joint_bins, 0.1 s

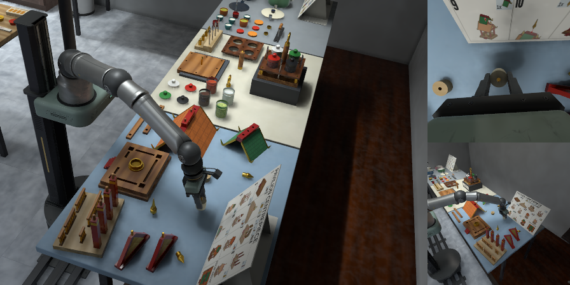R joints 33 67 16 46 -8 55 -29, 729 -324 930, 26 1 -97, 7 -100 0, 36. Torso joints 577. Base. Camera 990 -1351 2149, -17 73 -66, 95 31 10

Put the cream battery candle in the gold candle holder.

138 117 137 151 125 121 116 60 128 128 128 128
